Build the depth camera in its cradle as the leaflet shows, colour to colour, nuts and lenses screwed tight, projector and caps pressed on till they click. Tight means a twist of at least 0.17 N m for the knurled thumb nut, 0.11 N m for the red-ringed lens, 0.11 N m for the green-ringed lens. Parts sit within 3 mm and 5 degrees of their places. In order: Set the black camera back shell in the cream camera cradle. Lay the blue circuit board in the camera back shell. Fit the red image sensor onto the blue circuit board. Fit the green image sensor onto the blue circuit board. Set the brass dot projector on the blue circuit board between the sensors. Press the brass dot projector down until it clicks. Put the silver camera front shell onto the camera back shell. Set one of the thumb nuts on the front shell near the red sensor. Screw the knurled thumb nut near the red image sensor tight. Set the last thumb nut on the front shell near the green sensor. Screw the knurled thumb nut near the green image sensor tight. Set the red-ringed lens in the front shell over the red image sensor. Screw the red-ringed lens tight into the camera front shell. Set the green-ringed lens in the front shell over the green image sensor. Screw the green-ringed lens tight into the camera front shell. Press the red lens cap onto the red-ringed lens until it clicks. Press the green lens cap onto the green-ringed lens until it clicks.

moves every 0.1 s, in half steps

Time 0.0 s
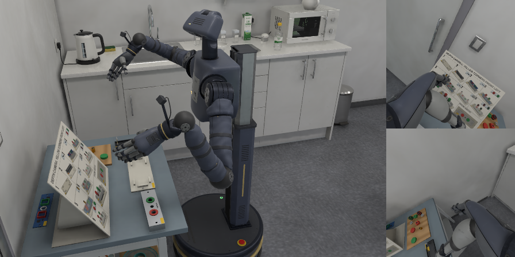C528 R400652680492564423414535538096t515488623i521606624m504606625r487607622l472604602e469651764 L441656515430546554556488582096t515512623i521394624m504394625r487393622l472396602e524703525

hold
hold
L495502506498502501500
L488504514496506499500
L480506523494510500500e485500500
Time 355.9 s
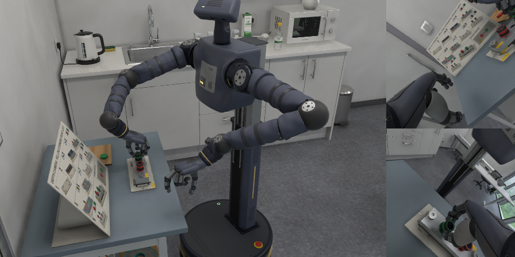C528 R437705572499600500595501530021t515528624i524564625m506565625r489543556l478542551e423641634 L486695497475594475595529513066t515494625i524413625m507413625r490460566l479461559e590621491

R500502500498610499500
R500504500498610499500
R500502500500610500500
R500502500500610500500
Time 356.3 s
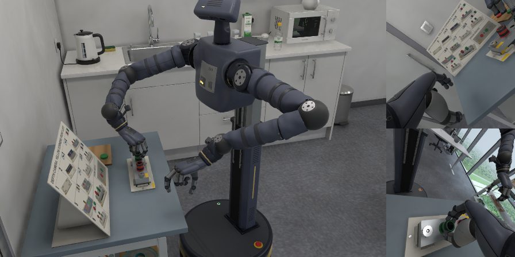C528 R437705573499600501588501452021t514528624i524564625m506565625r489543556l478542551e419644655 L486695497475594475595529513066t515494625i524413625m507413625r490460566l479461559e590621491

R500502500498602499500
R500502500498592501500
R500504500500578500500
R500502500498552501500
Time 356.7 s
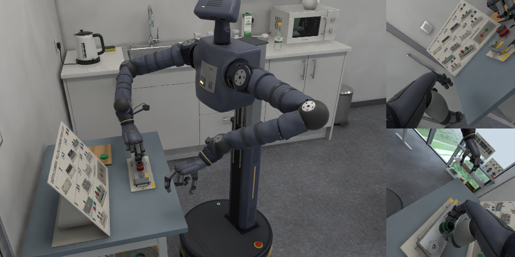C528 R437705573500600500543500410021t514528624i524564625m506565625r489543556l478542551e418642670 L486695497475593475595529513066t515494625i524413625m507413625r490460566l479461559e590621491

R500502500500532500500e503506518
R500502500500522500500e508522512
R503502497499520498500e519552515
R503502497500520500500e538590514
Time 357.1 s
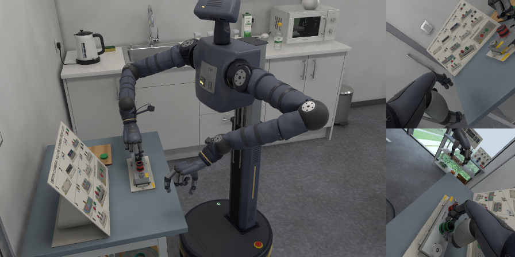C528 R437705572500600500526500404021t513528624i524563625m506564625r489543556l478542551e420647673 L486695497475594475595529513066t515494625i524413625m507413625r490460566l479461559e590621491

R503500497500520500500e563628508
R501500498500522500500e581636499
R500502500500522500500e584618489
R500502500501522502500e580594480
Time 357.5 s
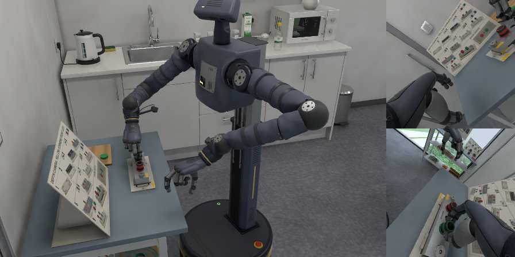C528 R437705572500600499511499401021t513528624i524563625m506564625r489543556l478542551e435672674 L486694497475594475595529513066t515494625i524413625m507413625r490460566l479461559e590621491

R499502498501526502500e591592468
R499502498500538500500t504520494i499493498e626604445
R500502500502544499500e637592436
R501502502502530499500e587550455
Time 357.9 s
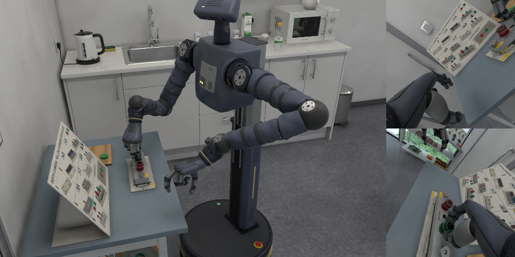C528 R437705572500600499484499401021t514528624i524563625m506564625r489543556l478542551e459692664 L486694497475594475595529513066t515494625i524413625m507413625r490460566l479461559e590621491

hold
hold
hold
Rt502513497i499495499m500493497
